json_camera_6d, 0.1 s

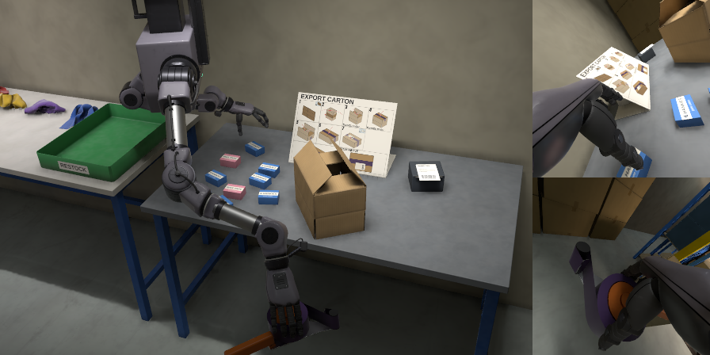R 64 364 1491, 7 84 54, 20 52 -83, 96, tips 15 -15 122, 26 107 124, 5 104 126, -16 100 122, -39 97 106. L -54 -206 2405, 37 78 50, -93 32 19, 96, tips 15 12 123, 26 -105 124, 5 -106 125, -16 -107 121, -40 -101 104. Base. Camera 2043, -7 -84 -54
{"right": {"position": [0.064, 0.364, 1.491], "rotation": [0.977, -0.165, 0.137, 0.204, 0.516, -0.832], "gripper": 0.096, "thumb": [0.015, -0.015, 0.122], "index": [0.026, 0.107, 0.124], "middle": [0.005, 0.104, 0.126], "ring": [-0.016, 0.100, 0.122], "little": [-0.039, 0.097, 0.106]}, "left": {"position": [-0.054, -0.206, 2.405], "rotation": [0.011, 0.538, -0.843, -0.930, 0.315, 0.189], "gripper": 0.096, "thumb": [0.015, 0.012, 0.123], "index": [0.026, -0.105, 0.124], "middle": [0.005, -0.106, 0.125], "ring": [-0.016, -0.107, 0.121], "little": [-0.040, -0.101, 0.104]}, "base": [0.000, 0.000, 0.000]}

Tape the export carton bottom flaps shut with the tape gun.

{"right": {"position": [0.064, 0.363, 1.490], "rotation": [0.977, -0.161, 0.139, 0.203, 0.514, -0.834], "gripper": 0.091, "thumb": [0.018, 0.028, 0.126], "index": [0.025, 0.085, 0.129], "middle": [0.005, 0.095, 0.126], "ring": [-0.017, 0.098, 0.122], "little": [-0.039, 0.098, 0.105]}, "left": {"position": [-0.055, -0.206, 2.405], "rotation": [0.010, 0.537, -0.844, -0.929, 0.316, 0.190], "gripper": 0.096, "thumb": [0.015, 0.012, 0.123], "index": [0.026, -0.105, 0.125], "middle": [0.005, -0.107, 0.125], "ring": [-0.016, -0.107, 0.121], "little": [-0.039, -0.103, 0.103]}, "base": [-0.024, 0.004, -0.115]}
